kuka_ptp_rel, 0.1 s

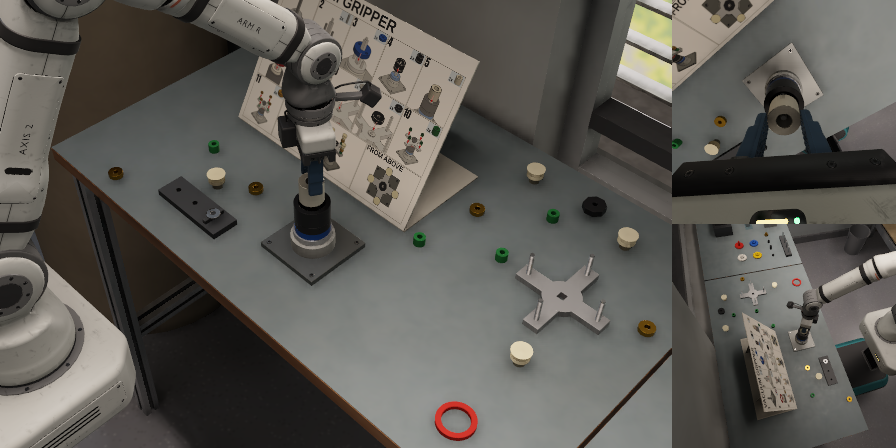R joints 13 20 113 0 47 19, 514 -104 153, -1 0 -100, -52 -85 0, 37. Torso joints 517. Base. Camera -181 -833 1068, 50 49 -71, 70 -72 0

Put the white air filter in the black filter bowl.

PTP_REL {A1 0.00, A2 0.85, A3 0.43, A4 0.00, A5 -1.28, A6 -0.01}
GRIP(25.6)
